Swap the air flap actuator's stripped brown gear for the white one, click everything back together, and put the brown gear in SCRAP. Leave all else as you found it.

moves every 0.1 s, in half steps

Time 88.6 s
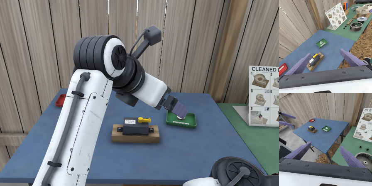C527 R638570349438554556578533553128e725592302 L518565364547562564574512434128e476579272

L500500500500500500460
L499500503504506509460e490512521
L498500510513518522460e480522545
L497502517523532538500e478518560
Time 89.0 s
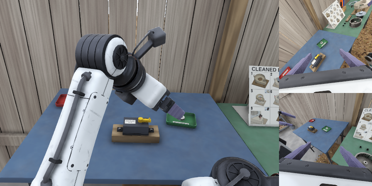C527 R638570349438554556578533553128e725592302 L518565366545562564565525429112e474582277

L497504521531542554460
L496508524534550566463e484502546
L495512527536556569500e488500544
L496514529535560572500e488504553
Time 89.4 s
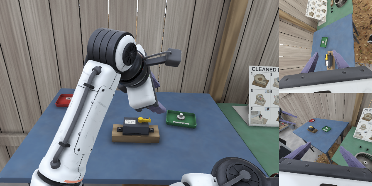C527 R638570349438554556578533553128e725592302 L517567371539566564512565425064e471583288

L496516529533562573500
L495518527531564572500
L495518527529564573500
L495520527528566571500
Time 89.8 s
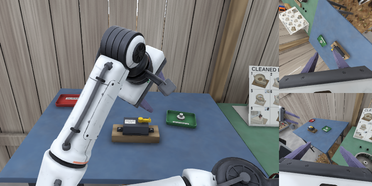C527 R638570349438554556578533553128e725592302 L516571377532571563443567453064e469584298

L495520527526568572500
L495520527524568571500e498498537
L497522526523568569500e500500536
L495522527520570568500
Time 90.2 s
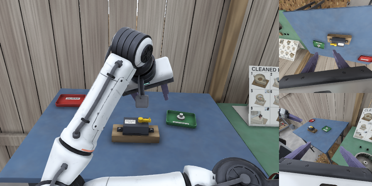C527 R638570349438554556578533553128e725592302 L515576383525575561404529504064e468584306

L495524527518572569500
L495524527517572567500
L495524527516574568500
L495524527513576567500
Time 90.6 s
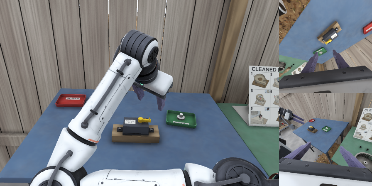C527 R638570349438554556578533553128e725592302 L514581389518580558421477556064e468582310

L497526526512576565500e502494521
L497526526509576564500e501498524
L497526526509578563500
L495526527506580562500
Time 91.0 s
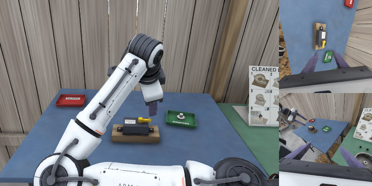C527 R638570349438554556578533553128e725592302 L513587395512583554483448584064e469580315

L494526525503582561500
L496526524502582559500
L497526526501582557500
L495526527499584556500
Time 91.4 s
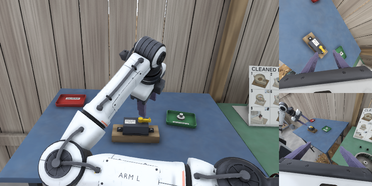C527 R638570349438554556578533553128e725592302 L513592401506587549556457570064e469578320

L495528527498584555500
L496528524497582553500
L497524521497580548500
L498520519495570540500
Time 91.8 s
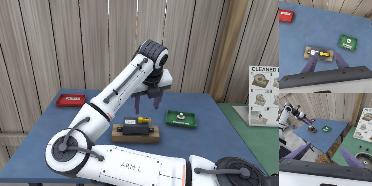C527 R638570349438554556578533553128e725592302 L512598406501590544597488522064e470576325

L496516515497552530500
L498510510498532519500
hold
hold
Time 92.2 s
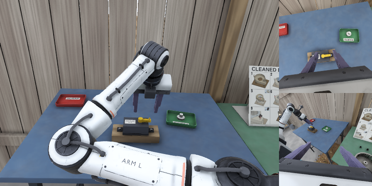C527 R638570349438554556578533553128e725592302 L511600408499591542600500502064e471575328

L500504500500500500500
Re500500500 L499528498e496510487
L496552497500502500493
L497548499
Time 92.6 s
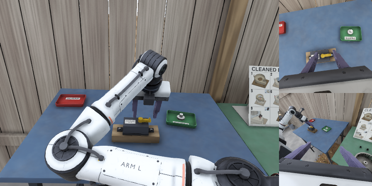C527 R638570349438554556578533553128e725592302 L511607407499591542600500502064e470577325

L499530498
L502512499
hold
L500500500
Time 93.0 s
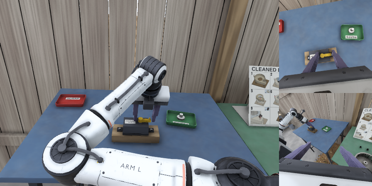C527 R638570349438554556578533553128e725592302 L511610407499591542600500502057e470577323

L500500500500500500460
L500500500500500500460
L500500500500500500490
L500500500500500500490
L500498500500500500490
L500496500
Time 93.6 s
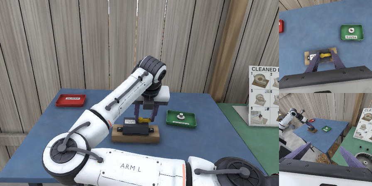C527 R638570349438554556578533553128e725592302 L511610407499591542600500501048e470577323

L500492500
L500490500
L500486500
L500490500
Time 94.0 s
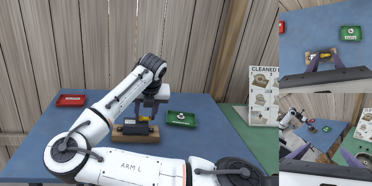C527 R638570349438554556578533553128e725592302 L511608407499591542600500501048e470577323

L498494501
L500494500
L500494500
L500494500
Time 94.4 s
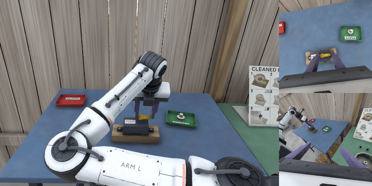C527 R638570349438554556578533553128e725592302 L511606407499591542600500502048e470576324

L500492500
L500486500
L500484500
L500490500
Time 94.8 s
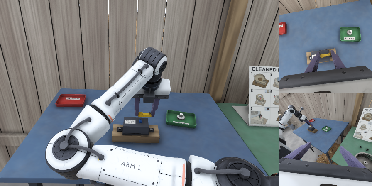C527 R638570349438554556578533553128e725592302 L511604407499591542600500501048e470576325

L500496500
hold
hold
L529502495
L560506491
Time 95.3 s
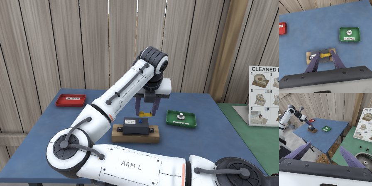C527 R638570349438554556578533553128e725592302 L513604407499591542600500502048e471576327

L585508487
L598510485
L593514485
L577520489
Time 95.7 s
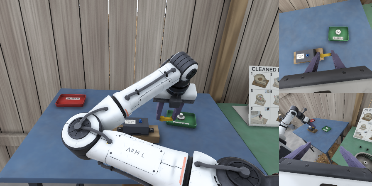C527 R638570349438555556578533553128e725592302 L533606404499591542600501502048e475574339

L552540492
L530562494
L514578497
L504582500
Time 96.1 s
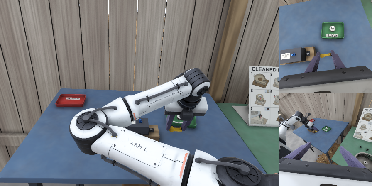C527 R638570349438554556578533553128e725592302 L541618403499591542600501502048e476575342

L500566500
L499542498500500500516
L500518500
L498504501
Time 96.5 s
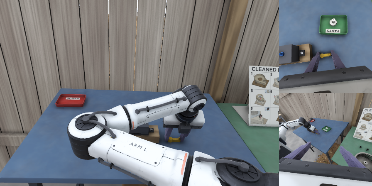C527 R638570349438554556578533553128e725592302 L541628403499591542600500502054e475576340

hold
L500500500
hold
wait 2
L500472500
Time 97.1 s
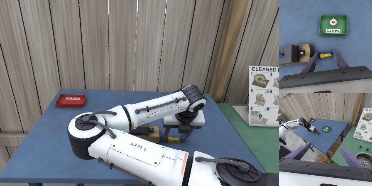C527 R638570349438554556578533553128e725592302 L541629403499591542600500502064e475576340

L500444500
L500424500
L496416500
L479424503
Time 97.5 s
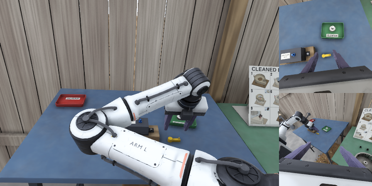C527 R638570349438554556578533553128e725592302 L540613403499591542600500502064e477575343

L462442505500500500540
L439468508500500500540
L420488510500500500540
Re498500501 L408498512500500500540e475512435
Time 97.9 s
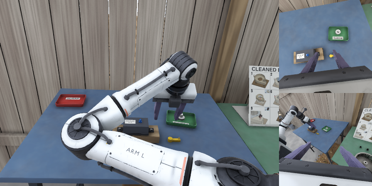C527 R638570349438554556578533553128e725592302 L528605404499591542600500501067e473574335

L402500513500500500540
L406500513500500500521
L414504511
L439508508
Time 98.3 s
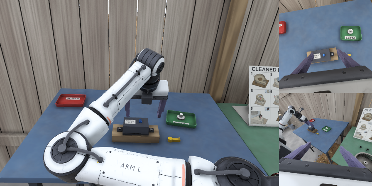C527 R638570349438554556578533553128e725592302 L508605407500591542600499501105e470577323

L464512504
L486510503
hold
hold
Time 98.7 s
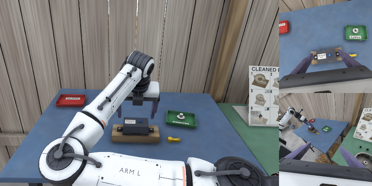C527 R638570349438554556578533553128e725592302 L503607408500591542600500501110e469577320

hold
L500500500
hold
hold
L499532498500498500500
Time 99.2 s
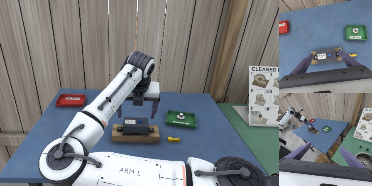C527 R638570349438554556578533553128e725592302 L503608408499591542600500501110e469577320

L501560497500498500493
L500552500
L500528500
L500512500
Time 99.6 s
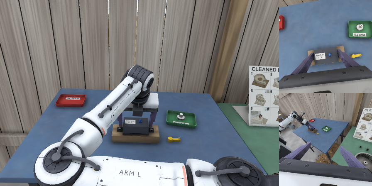C527 R638570349438554556578533553128e725592302 L503617407499591542600500502103e469577316

hold
hold
L500498500500500500460
L500498500500500500460
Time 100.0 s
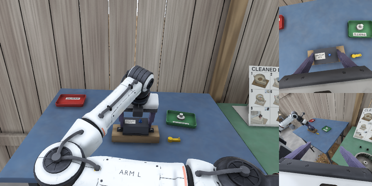C527 R638570349438554556578533553128e725592302 L503618407499591542600500502093e469577316

L500498500500500500490
L500498500500500500490
L500498500500500500490
L500494500
L500488500
L500482500
L500488500
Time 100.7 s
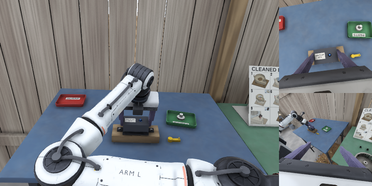C527 R638570349438554556578533553128e725592302 L503615407499591542600500502093e469577316

L500490500
L500490500
L500492500
L500492500
